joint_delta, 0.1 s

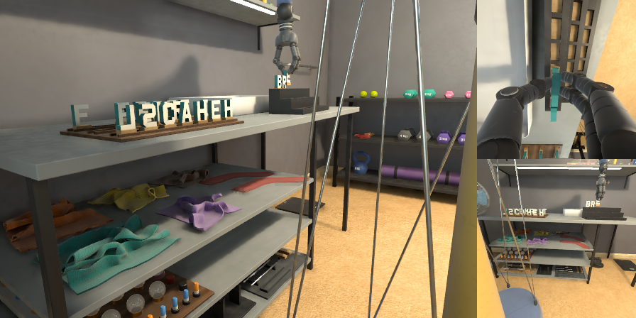R joints 97 63 -120 78 -70 8 -83, 733 -699 1002, -6 -1 -100, -99 -15 6, 11, tips 0 -19 176, 15 16 178, -15 14 178. Torso joints 908. Base. Camera -118 645 906, 64 -74 -21, -76 -65 -2

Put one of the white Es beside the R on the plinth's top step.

R506502492507506498505489t500511496i500492497m500491497 T494
